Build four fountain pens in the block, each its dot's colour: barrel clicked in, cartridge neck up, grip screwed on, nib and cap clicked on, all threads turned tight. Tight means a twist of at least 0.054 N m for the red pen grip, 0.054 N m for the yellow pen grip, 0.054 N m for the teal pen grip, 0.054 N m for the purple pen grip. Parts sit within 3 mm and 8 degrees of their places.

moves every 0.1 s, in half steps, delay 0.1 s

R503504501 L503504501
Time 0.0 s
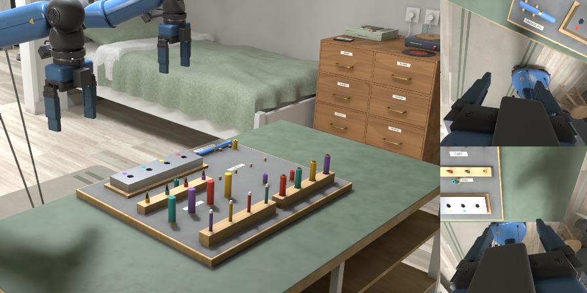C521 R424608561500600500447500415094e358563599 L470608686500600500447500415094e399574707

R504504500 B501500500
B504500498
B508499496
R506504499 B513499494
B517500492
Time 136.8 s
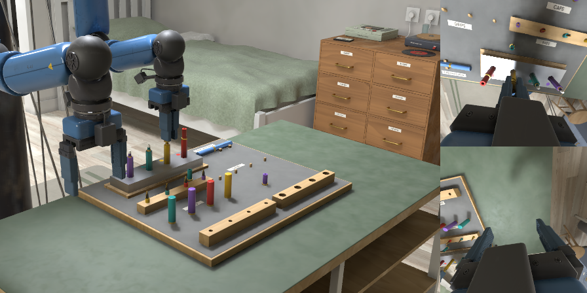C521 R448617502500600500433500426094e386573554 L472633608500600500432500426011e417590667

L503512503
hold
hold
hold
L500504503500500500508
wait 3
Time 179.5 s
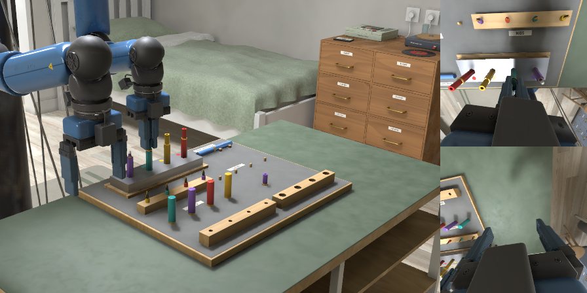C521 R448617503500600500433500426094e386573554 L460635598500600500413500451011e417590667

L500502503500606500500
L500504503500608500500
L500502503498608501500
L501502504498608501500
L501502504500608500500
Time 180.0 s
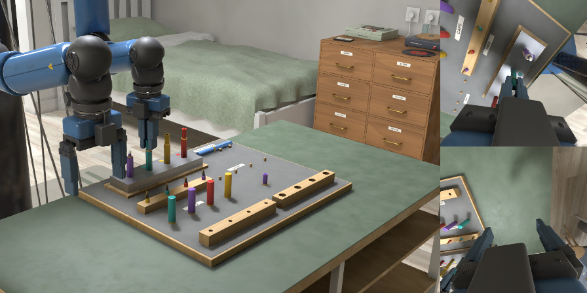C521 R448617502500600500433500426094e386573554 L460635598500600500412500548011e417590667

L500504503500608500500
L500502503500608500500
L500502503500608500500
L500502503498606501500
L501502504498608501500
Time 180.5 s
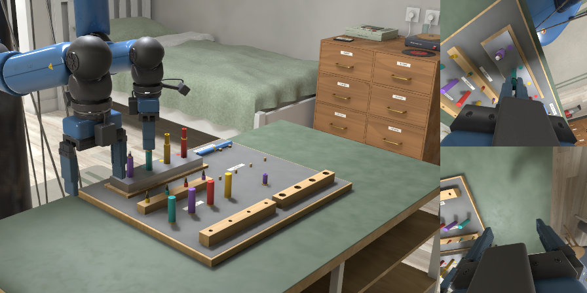C521 R448617502500600500433500426094e386573554 L460635598500600501495499600011e417590667

L501502504499608498500
L500502503499600498500
L500502503500562500500
L500502503500522500500
hold
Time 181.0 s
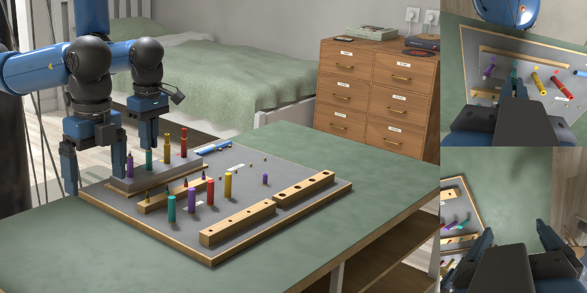C521 R448617502500600500433500426094e386573554 L460635598500600500567500574011e417590667

hold
L501502504498498501510
L501502504498488501508
L500502503500452500500
L500502503500414500500
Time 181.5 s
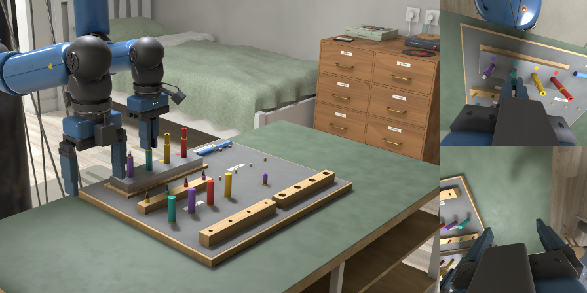C521 R448617502500600500433500426094e386573554 L460635598500600500561500579012e417590667

L501502504500396500500
L501502504500392500500
L501502502500392500500
L501502502500392500500
L501502504500392500500
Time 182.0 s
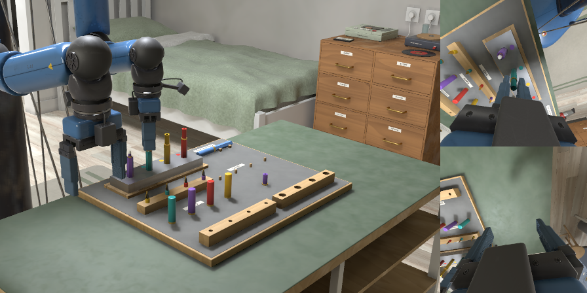C521 R448617502500600500433500426094e386573554 L460636598500600500468500595019e417590667

L501502504500392500500
L500502503500392500500
L500502503500392500500
L500502503499392498500
L501502504499392498500
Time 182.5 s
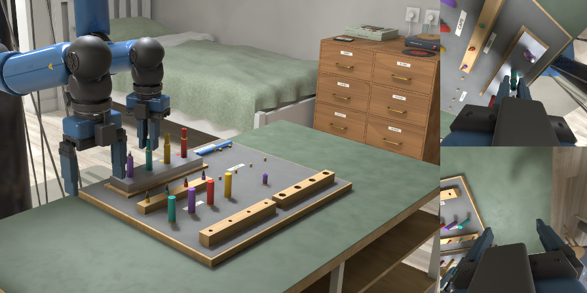C521 R448617502500600500433500426094e386573554 L460636598500600501402500522019e417590667

L501502504498392501500
L501502504498392501500
L500502503500392500500
L500500503500392500500
L500500503500394500500
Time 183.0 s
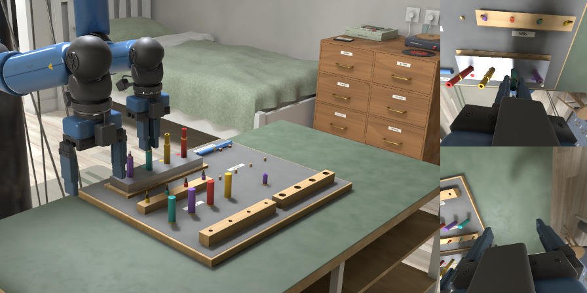C521 R448617502500600500433500426094e386573554 L460636598500600500438500421019e417590667

L501502504500394500500
L501502504500392500500
L503502503498392501500
L501502502498392501500
L500502503500392500500
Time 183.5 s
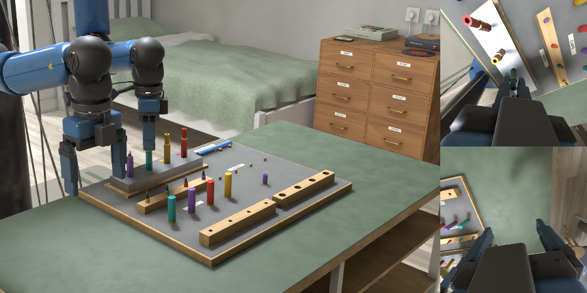C521 R448617502500600500433500426094e386573554 L460636598500600500524500403019e417590667

L500502503500392500500
L501502504500400500489
L501502504500440500500
L501502504500492500500
L500502503500548500500
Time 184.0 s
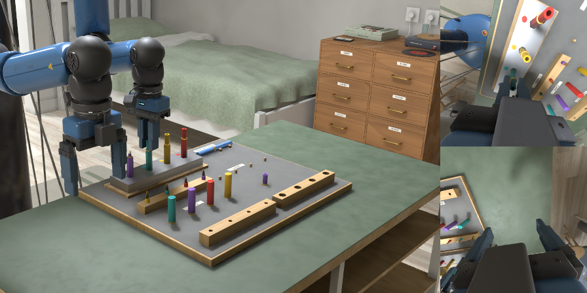C521 R448617502500600500433500426094e386573554 L460636598500600500585500447012e417590667

L500502503500588500500
L500502503500604500500
L500502503500608500500
L501502504500608500500
L501502504498608501500
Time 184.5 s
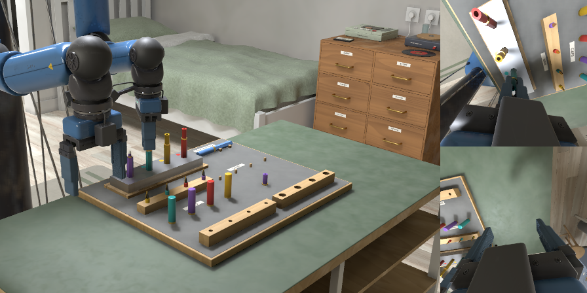C521 R448617502500600500433500426094e386573554 L460636598500600501516500401011e417590667

L501502504500608500500
L500502503500606500500
L500502503500606500500
L500502503500608500500
L500502503498608501500
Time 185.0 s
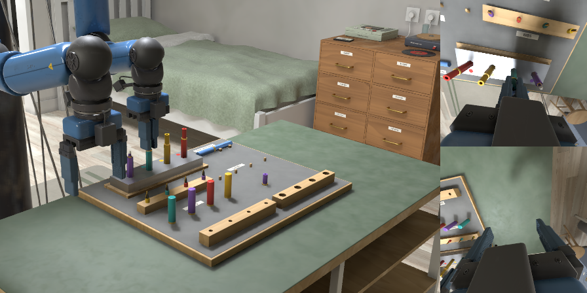C521 R448617502500600500433500426094e386573554 L460636598500600500425500434011e417590667

L500502503498608501500
L501502504500608500500
L501502504500608500500
L500502503500608500500
L500502503500606500500
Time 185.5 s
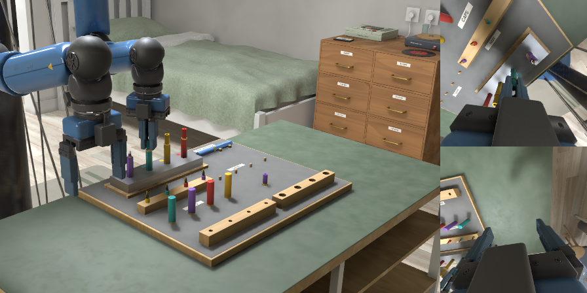C521 R448617502500600500432500426094e386573554 L460636598500600500405500530011e417590667

L500502503500608500500
L501502504498608501500
L501502504498608501500
L500502503499608498500
L500502503499606498500
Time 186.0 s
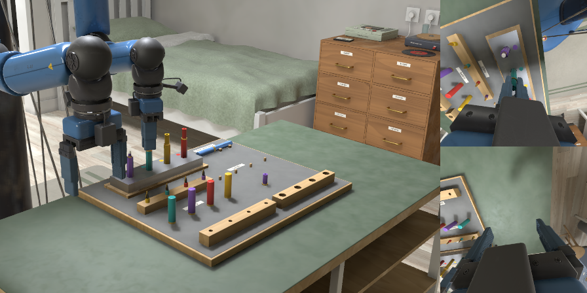C521 R448617502500600500433500426094e386573554 L460636598500600500475500597011e417590667

L500502503500606500500
L500502503500608500500
L500502503498600501500
L501502504498562501500
L501502504500524500500
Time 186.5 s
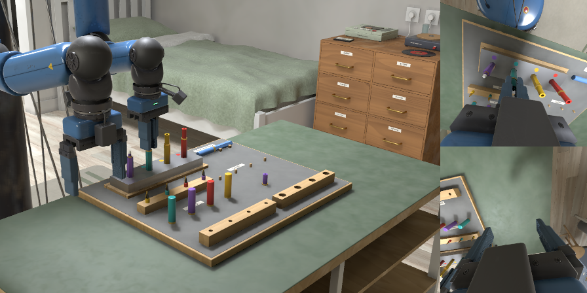C521 R448617502500600500433500426094e386573554 L460636598500600500566500575011e417590667

L500502503500504500500
hold
L500502503500498500510
L501502504500498500508
L501502504500490500500
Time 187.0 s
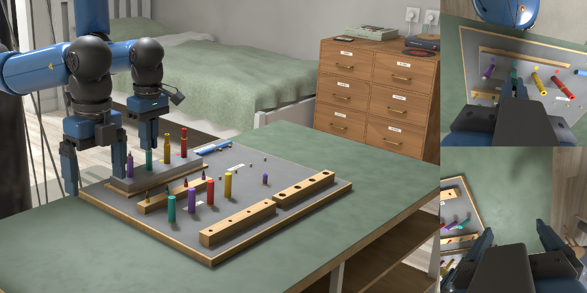C521 R448617502500600500433500426094e386573554 L460636598500600500567500574011e417590667

L500502503500452500500
L501502502498412501500
L503500503498396501500
L501500504500394500500
L501502504500392500500
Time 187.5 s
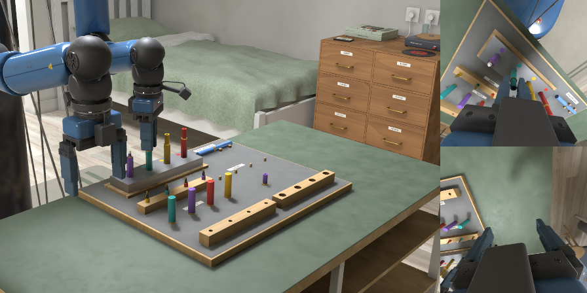C521 R448617502500600500433500426094e386573554 L460636598500600500508500600019e417590667

L500502503500392500500
L500502503500392500500
L500502503500392500500
L501502504500392500500
L501502504500392500500
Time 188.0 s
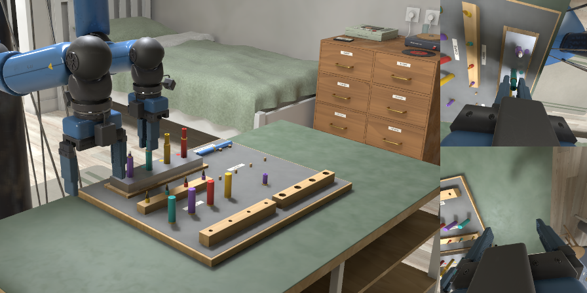C521 R448617502500600500433500426094e386573554 L460636598500600500419500559019e417590667

L501502504500392500500
L500502503500392500500
L500502503500392500500
L500502503500392500500
L501502504498392501500
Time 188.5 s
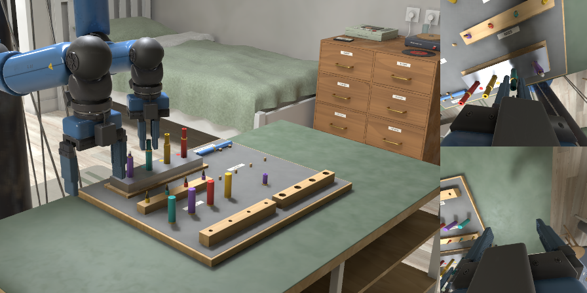C521 R448617502500600500433500426094e386573554 L460636598500600500407500462019e417590667

L503502503498392501500
L501502502500392500500
L500502503500392500500
L501500504500392500500
L501500504500394500500
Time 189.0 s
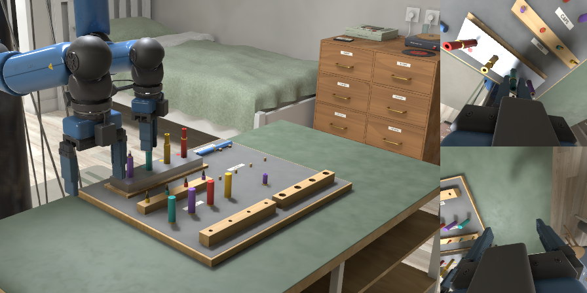C521 R448617502500600500433500426094e386573554 L460636598500600500484500401019e417590667

L500502503500394500500
L500502503500392500500
L500502503500392500500
L501502504499400498488
L501502504499440498500
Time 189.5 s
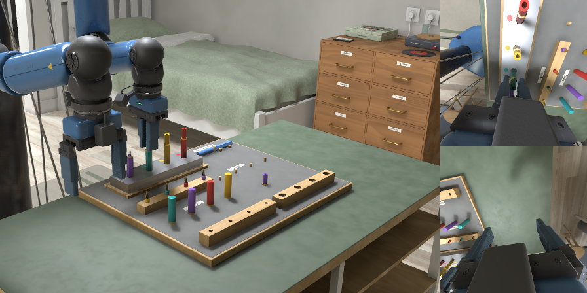C521 R448617502500600500433500426094e386573554 L460636598500600500575500434019e417590667

L500502503500492500500
L500502503500548500500
L500502503498588501500
L501502504498604501500
L501502504500606500496
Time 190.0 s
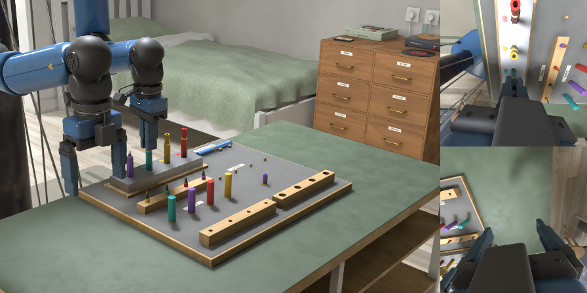C521 R448617502500600500433500426094e386573554 L460636598500600500554500416011e417590667

L500502503500608500500
L500502503500608500500
L501502504500608500500
L501502504500608500500
L500502503500606500500
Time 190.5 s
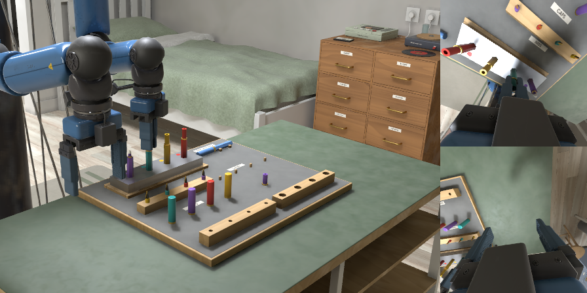C521 R448617502500600500433500426094e386573554 L460636598500600500456500410011e417590667

L500502503500606500500
L500502503500608500500
L501502504500608500500
L503502503498608501500
L501502502498606501500
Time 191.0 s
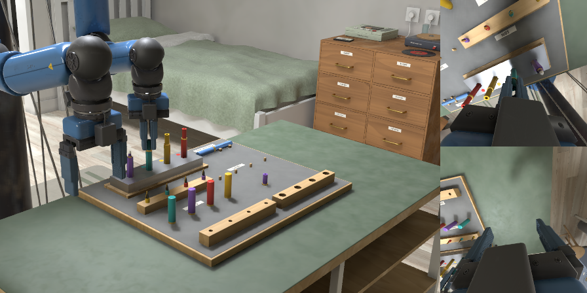C521 R448617502500600500433500426094e386573554 L460636598500600500400500499011e417590667

L500502503499606498500
L500502503499608498500
L500502503500608500500
L501502502500608500500
L501502502498608501500
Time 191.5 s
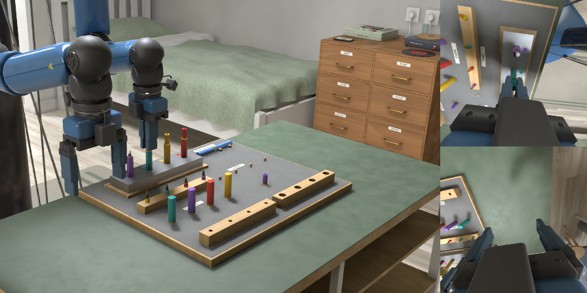C521 R448617502500600500433500426094e386573554 L460636598500600501438500579011e417590667

L500502503498608501500
L501502504500608500500
L501502504500608500500
L503502503500608500500
L501502502499600498500
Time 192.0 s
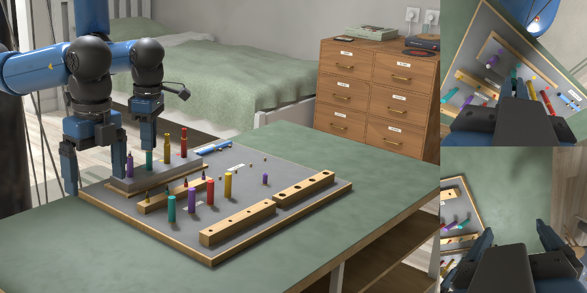C521 R448617502500600500433500426094e386573554 L460636598500600500534500594012e417590667

L500502503499564498500
hold
hold
hold
L500502503500500503515
hold
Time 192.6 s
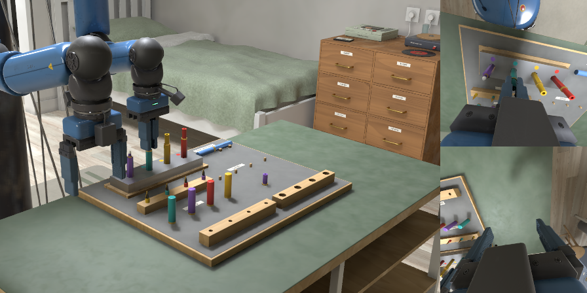C521 R448617502500600500433500426094e386573554 L460636598501600500567500575011e417590667

L500502503500500500500
hold
hold
hold
hold
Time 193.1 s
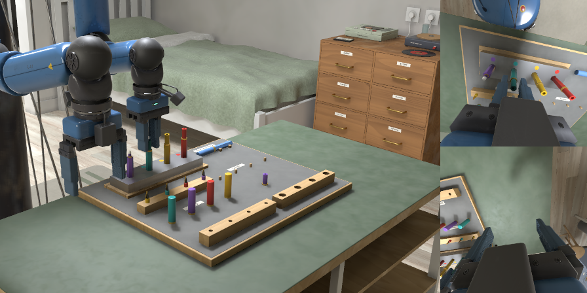C521 R448617502500600500432500426094e386573554 L460636598500600500567500575026e417590667

hold
L515502496500496500500
L528502487500486500500
L546502483500454500500
L560502484500422500500
L571502488500406500500
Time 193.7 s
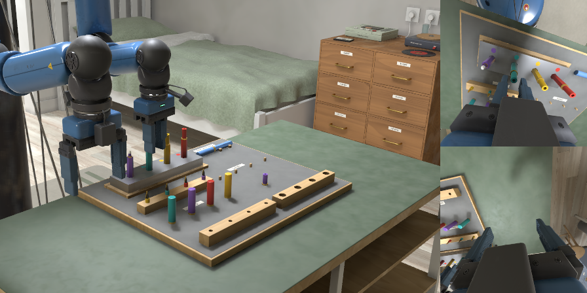C521 R448617503500600500433500426094e386573554 L466636596500600500553500585026e420590663

L573502491500400500500
L573504497499398498500
L572504500499398498500
L574504501500398500500
L573506504500398500500
